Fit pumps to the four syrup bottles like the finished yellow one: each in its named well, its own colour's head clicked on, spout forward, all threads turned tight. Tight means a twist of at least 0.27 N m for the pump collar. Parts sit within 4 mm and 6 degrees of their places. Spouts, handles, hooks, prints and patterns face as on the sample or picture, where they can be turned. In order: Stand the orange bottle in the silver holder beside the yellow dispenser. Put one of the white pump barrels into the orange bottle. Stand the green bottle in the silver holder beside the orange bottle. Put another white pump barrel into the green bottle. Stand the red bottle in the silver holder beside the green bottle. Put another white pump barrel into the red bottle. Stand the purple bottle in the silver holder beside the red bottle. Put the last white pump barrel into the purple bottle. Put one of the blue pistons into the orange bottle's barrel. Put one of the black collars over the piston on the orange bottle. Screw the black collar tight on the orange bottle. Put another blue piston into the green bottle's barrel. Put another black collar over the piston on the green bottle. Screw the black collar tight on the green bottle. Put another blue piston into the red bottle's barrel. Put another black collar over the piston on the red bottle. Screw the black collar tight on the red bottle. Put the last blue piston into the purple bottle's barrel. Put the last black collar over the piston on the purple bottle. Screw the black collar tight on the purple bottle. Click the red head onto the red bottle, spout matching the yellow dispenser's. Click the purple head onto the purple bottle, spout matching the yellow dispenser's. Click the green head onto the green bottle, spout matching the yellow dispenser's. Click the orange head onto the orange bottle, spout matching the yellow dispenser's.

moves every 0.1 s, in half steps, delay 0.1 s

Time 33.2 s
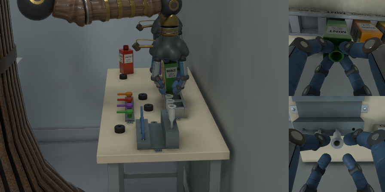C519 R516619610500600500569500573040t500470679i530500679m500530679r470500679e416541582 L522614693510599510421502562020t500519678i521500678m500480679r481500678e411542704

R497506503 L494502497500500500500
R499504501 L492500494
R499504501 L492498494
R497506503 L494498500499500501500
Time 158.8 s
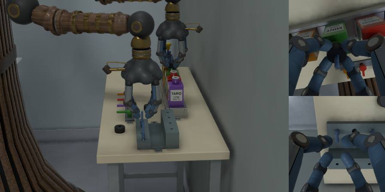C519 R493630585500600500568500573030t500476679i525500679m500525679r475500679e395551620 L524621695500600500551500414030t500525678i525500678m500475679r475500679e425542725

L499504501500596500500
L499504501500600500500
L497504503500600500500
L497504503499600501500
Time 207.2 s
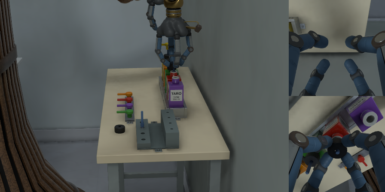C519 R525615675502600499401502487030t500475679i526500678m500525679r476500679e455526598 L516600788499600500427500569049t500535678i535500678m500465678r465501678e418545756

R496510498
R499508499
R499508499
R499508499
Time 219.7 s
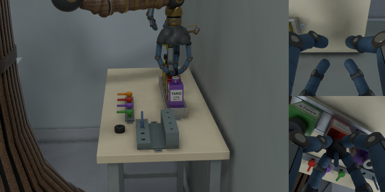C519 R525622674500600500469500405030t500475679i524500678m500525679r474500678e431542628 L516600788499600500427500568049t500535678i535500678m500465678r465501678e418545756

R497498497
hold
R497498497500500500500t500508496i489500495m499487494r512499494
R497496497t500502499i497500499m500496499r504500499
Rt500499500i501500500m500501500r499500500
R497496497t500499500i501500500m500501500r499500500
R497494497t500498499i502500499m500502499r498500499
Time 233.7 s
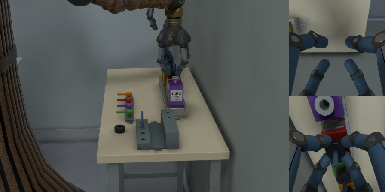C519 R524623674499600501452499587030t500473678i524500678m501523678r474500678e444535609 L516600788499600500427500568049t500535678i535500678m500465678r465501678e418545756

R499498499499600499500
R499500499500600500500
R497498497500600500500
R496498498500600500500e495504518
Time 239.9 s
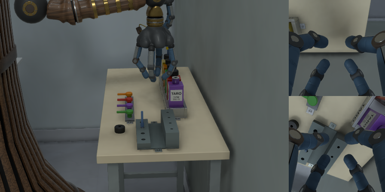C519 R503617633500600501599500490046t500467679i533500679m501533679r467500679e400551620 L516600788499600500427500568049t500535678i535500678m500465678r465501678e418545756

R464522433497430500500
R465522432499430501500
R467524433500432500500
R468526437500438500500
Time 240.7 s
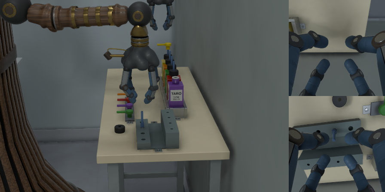C519 R491629610499600501573500568046t500467679i533500679m501533679r467500679e388551622 L516600788499600500427500568049t500535678i535500678m500465678r465501678e418544756

R499514499499490499500
hold
R497500500500498500500
hold
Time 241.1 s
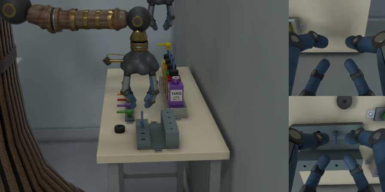C519 R491631610500600501570500571046t500467679i533500679m501533679r467500679e388551622 L516600788499600500427500569049t500535678i535500678m500465678r465501678e418544756

hold
R503510497499500499500
R506522495499498499500
R506532495
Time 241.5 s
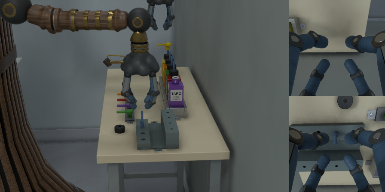C519 R492633610500600500569500572046t500467679i533500679m501533679r467500679e389551622 L516600788499600500427500569049t500535678i535500678m500465678r465501678e418544756

R502536496500498500500
R500532497
R497524500
hold
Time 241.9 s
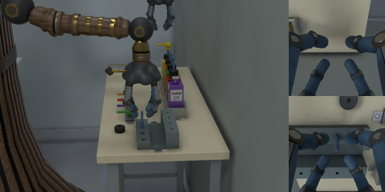C519 R493640609500600500568500573046t500467679i533500679m501533679r467500679e391551621 L516600788499600500427500569049t500535678i535500678m500465678r465501678e418544756

R497502500
hold
hold
Rt500505500i495500500m499496500r505500500
hold
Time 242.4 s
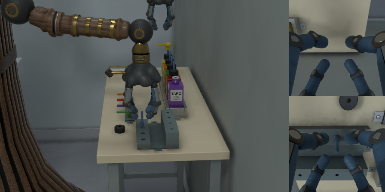C519 R493641609500600500569500573046t500467679i533500679m501533679r467500679e391551621 L516600788499600500427500568049t500535678i535500678m500465678r465501678e418544756

Rt500505500i495500500m500495500r505500500
Rt500505500i495500500m500495500r506500500
Rt500505500i495500500m500495500r505500500
Rt500505500i495500500m500495500r506500500
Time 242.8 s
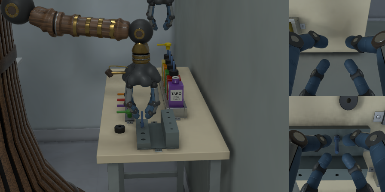C519 R493641609500600500569500573034t500474679i527500679m500527679r473500679e391551621 L516600788499600500427500569049t500535678i535500678m500465678r465501678e418544756

Rt500505500i495500500m500495500r506500500
Rt500505500i495500500m500495500r506500500
Rt500505500i494500500m500495500r506500500
Rt500505500i494500500m500495500r506500500
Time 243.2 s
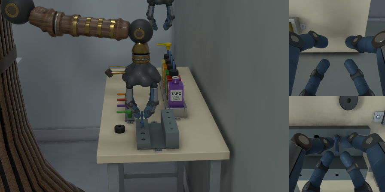C519 R493641609500600500569500573021t500481679i521500679m500521679r481500680e391551621 L516600788499600500427500569049t500535678i535500678m500465678r465501678e418544756

Rt500505500i494500500m500495500r506500500
Rt500505500i494500499m500494500r507500499
Rt500505500i494500499m500494500r507500499
Rt500505500i494500500m500494500r507500499
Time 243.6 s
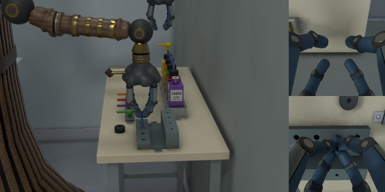C519 R493641609500600500569500573010t500486679i515500679m500516679r487500679e391551621 L516600788499600500427500568049t500535678i535500678m500465678r465501678e418544756

Rt500505500i495500500m500494500r506500500
Rt500501499i500500499m500493499r501500499
Rt500503498i495500497m500495497r505500497
Rt500507496i489500494m500490494r511500493
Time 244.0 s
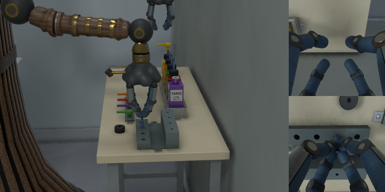C519 R493641609500600500569500573005t500488680i513500680m500512681r489500680e391551621 L516600788499600500427500569049t500535678i535500678m500465678r465501678e418544756

Rt500512493i483500491m500486490r517500490
Rt500512493i483500490m500485490r517500489
Rr517500490
Rm500485491
R499496499t500510494
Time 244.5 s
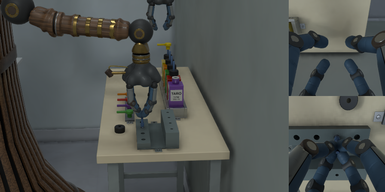C519 R493641609500600500569500573002t500490679i512500679m500512679r490500679e391551621 L516600788499600500427500568049t500535678i535500678m500465678r465501678e418544756

R499486499
R497470500
R500452503
R505438509
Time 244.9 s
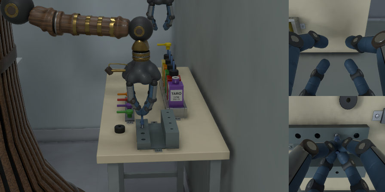C519 R493636609500600500569500573002t500490679i512500679m500512679r490500679e390551621 L516600788499600500427500569049t500535678i535500678m500465678r465501678e418544756

R521434529
R536438551
R546442566500498500500
R550444571
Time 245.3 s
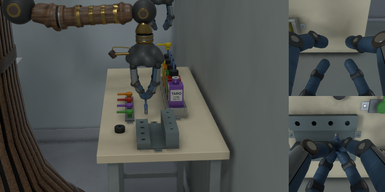C519 R497624616500600500569500573002t500490679i512500679m500512679r490500679e393551621 L516600788499600500427500568049t500535678i535500678m500465678r465501678e418544756

R550444573
R549444575
R549446575
R550448573e578484488
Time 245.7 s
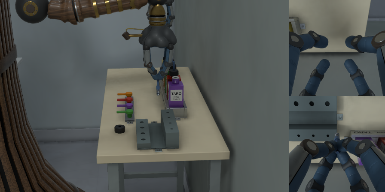C519 R509612632500600499568500573002t500490679i512500679m500512679r490500679e405550619 L516600788499600500427500569049t500535678i535500678m500465678r465501678e418544756

R549450572
R548454565
R540470559
R530486545
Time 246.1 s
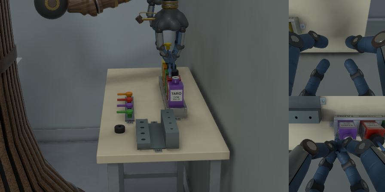C519 R520601648500600499568501573002t500490679i512500679m500512679r490500679e421546618 L516600788499600500427500568049t500535678i535500678m500465678r465501678e418545756

R517504525
R504514507
R496512498
hold
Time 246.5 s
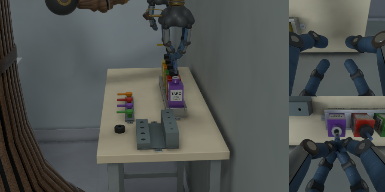C519 R525601655500600499568501573002t500490679i512500679m500512679r490500679e427544619 L516600788499600500427500569049t500535678i535500678m500465678r465501678e418545756

hold
hold
R500500497
R502502496501500501500m501485491
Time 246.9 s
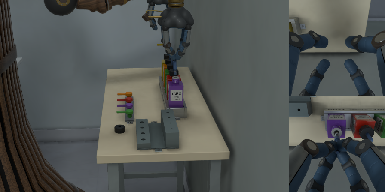C519 R525602654500600500568500573002t500490679i512500679m500512679r490500679e427544619 L516600788499600500427500568049t500535678i535500678m500465678r465501678e418545756

R500504494503500503500
R500506494504500502500
R500508494504500502500
R497510497
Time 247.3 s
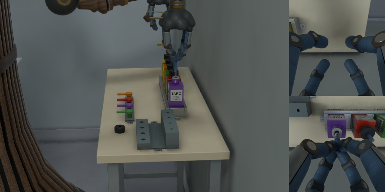C519 R526603654499600502568500573002t500490679i512500679m500512679r490500679e428544619 L516600788499600500427500568049t500535678i535500678m500465678r465501678e418545756

R499508499
R497508500
R499508499
R497510497
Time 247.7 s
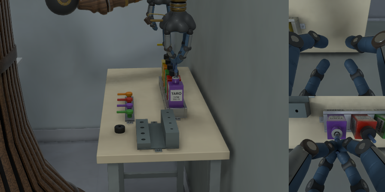C519 R526605654498600502568500573002t500490679i512500679m500512679r490500679e428544618 L516600788499600500427500568049t500535678i535500678m500465678r465501678e418545756

R497510497
R496510498
R497510500
R499510499
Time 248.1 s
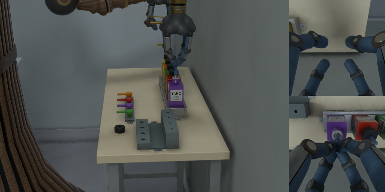C519 R526608654498600502568500573002t500490679i512500679m500512679r490500679e428544618 L516600788499600500427500568049t500535678i535500678m500465678r465501678e418545756

R499510499
R499510499
R496510498
R497510497
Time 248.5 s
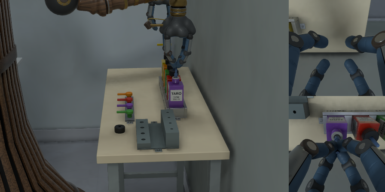C519 R526610654498600502568500573002t500490679i512500679m500512679r490500679e428544619 L516600788499600500427500569049t500535678i535500678m500465678r465501678e418545756

R497512497
R499510499
R497510500
R499510499
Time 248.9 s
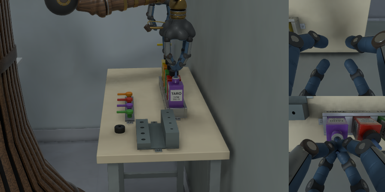C519 R526612654498600502568500573002t500490679i512500679m500512679r490500679e428544619 L516600788499600500427500568049t500535678i535500678m500465678r465501678e418545756

R499510499
R499510499
R497510497
R497510497
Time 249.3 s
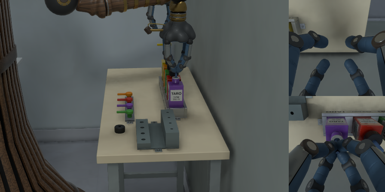C519 R526614654498600502568500573002t500490679i512500679m500512679r490500679e428544619 L516600788499600500427500569049t500535678i535500678m500465678r465501678e418545756

R496512498
R496512498
hold
R497512497
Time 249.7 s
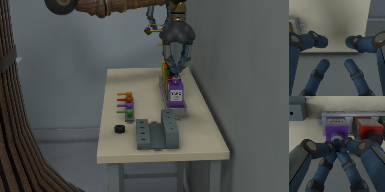C519 R526615654498600503568499573002t500490678i512500679m500512679r490500679e428544619 L516600788499600500427500568049t500535678i535500678m500465678r465501678e418544756

hold
Rt500507496i487500493m501489494r512499493
R496506498t500502499i496500498m500496498r504500498
R496502498t500499500i501500500m500501500r499500500
R497500497t500499500i501500500m500501500r499500500
Rt500498500i502500500m500502500r498500500
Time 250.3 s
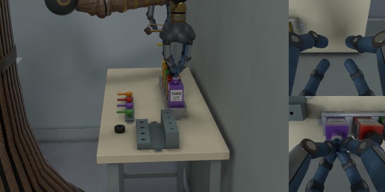C519 R526615654498600502568499573005t500489679i513500679m500513679r489500679e428544619 L516600788499600500427500569049t500535678i535500678m500465678r465501678e418545756

R497500497t500498500i502500500m500502500r498500500
R496496498t500494500i505500500m500506500r492500500
R496484498t500489499i511500499m500511499r487500499
R499470499t500485500i515500500m500515500r484500500
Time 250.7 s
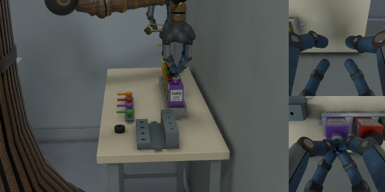C519 R525614654498600502568500573012t500485679i516500679m500516679r485500679e427544619 L516600788499600500427500569049t500535678i535500678m500465678r465501678e418545756

R496458498t500483500i517500500m500517500r482500500
R487452498
R465474494i507500500
R444504492
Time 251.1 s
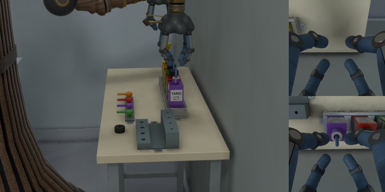C519 R524606653499600503568499573047t500467679i533500679m500533679r467500679e426544619 L516600788499600500427500568049t500535678i535500678m500465678r465501678e418545756

R423528486
R413540479497500500500
R414546467
R418548460
